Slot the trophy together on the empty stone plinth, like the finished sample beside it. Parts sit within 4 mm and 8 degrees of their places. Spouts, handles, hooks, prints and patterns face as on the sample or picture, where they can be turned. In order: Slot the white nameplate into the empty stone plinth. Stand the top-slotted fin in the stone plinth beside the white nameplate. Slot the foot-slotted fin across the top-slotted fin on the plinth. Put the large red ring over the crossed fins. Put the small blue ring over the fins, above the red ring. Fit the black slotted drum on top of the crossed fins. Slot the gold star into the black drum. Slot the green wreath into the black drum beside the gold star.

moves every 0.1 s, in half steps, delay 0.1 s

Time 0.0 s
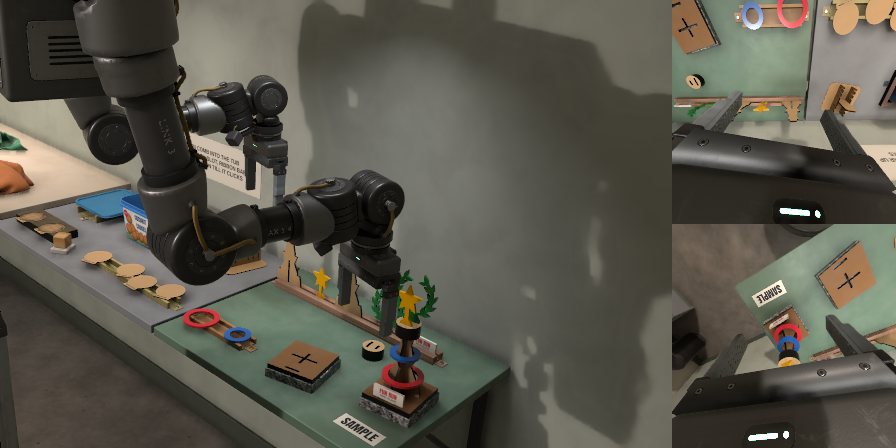C523 R526661528500600500445500583110e461611485 L475645623500600500445500584110e405606594

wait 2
Re496500507
hold
Re495498515
hold
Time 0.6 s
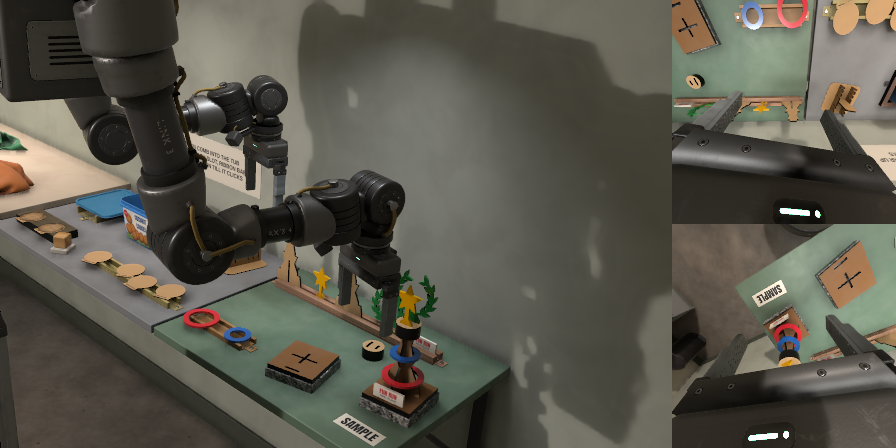C523 R526661528500600500445500583110e460611487 L475645623500600500445500584110e405606594

Re500496518
Re504496521
Re506496522
Re508494520
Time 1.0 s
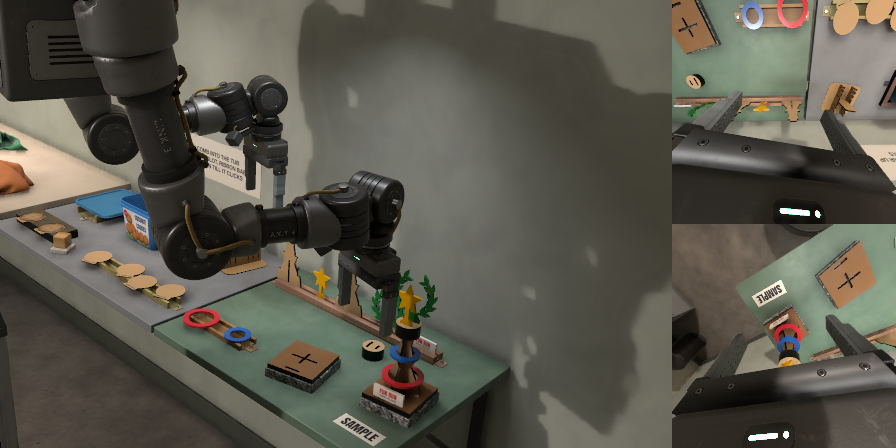C523 R526661528500600500445500584110e461610490 L475645623500600500445500584110e405606594

Re512494521
Re514492521
R498498502e512492521 L502498500500500498500
R485490511503498495500e490498518 L512488509508504490500
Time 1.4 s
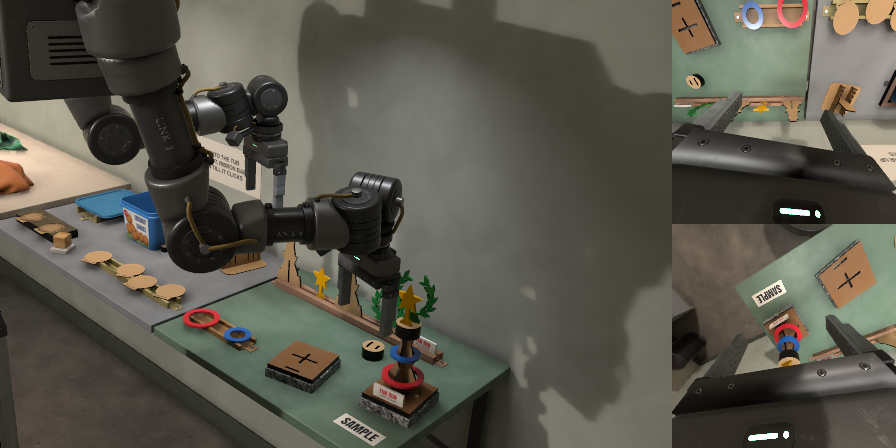C523 R526661528500600500445500584110e463608494 L475645623500600500445500584110e405606594

R474476527506494489500e465504513 L528476520517506477500
R463454549510490480500e447508507 L548448533525510467500
R463436570516486471500e449508499 L567422543533514458500
R489424581520484465500e482506490 L575402542538516455500
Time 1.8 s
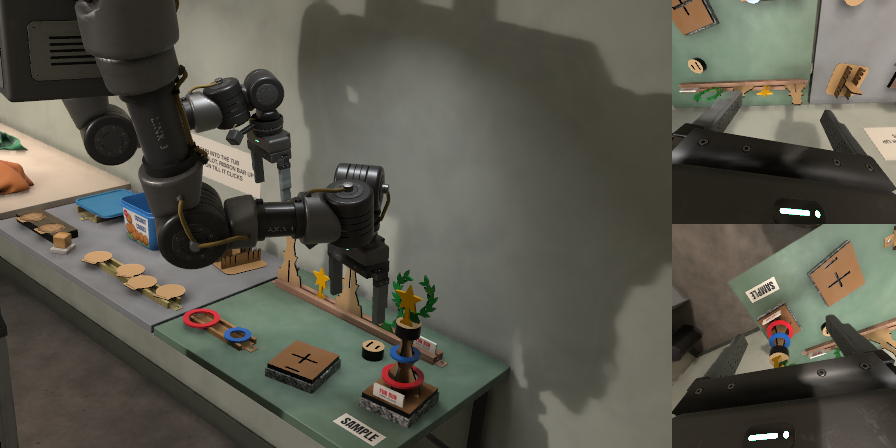C523 R520654535511599506441502581110e455610496 L483637628518597513450498586110e402606598

R523418585524484464500e526502481 L574394536536518455500
R550416582524484466500 L569386521535522452500
R561418578523484468500 L558382504533524452500
R562414576525484469500 L544376487531530451500
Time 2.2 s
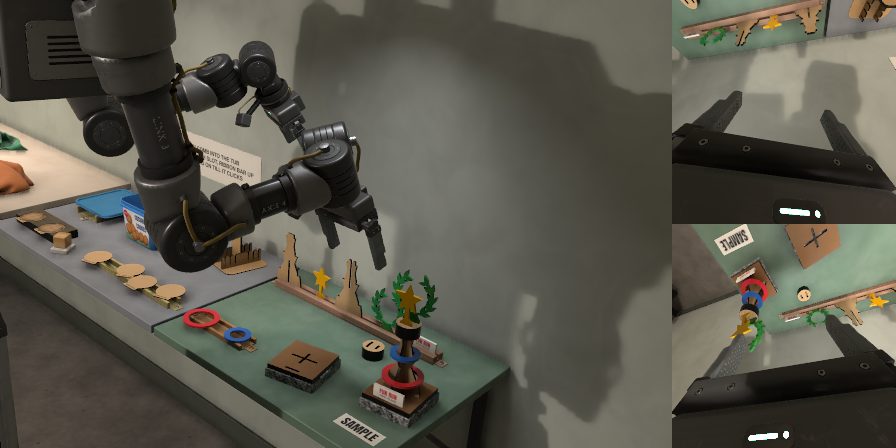C523 R525638552534591523433506574110e465609491 L497615634552579531460490591110e399604611

R556410573527482469500 L531378472528536453500
R548410565526480473500 L518392455525538460500
R539410557526480475500 L507406446522538466500e508520422
R530414553523480476500 L499426447516536473500e521510439
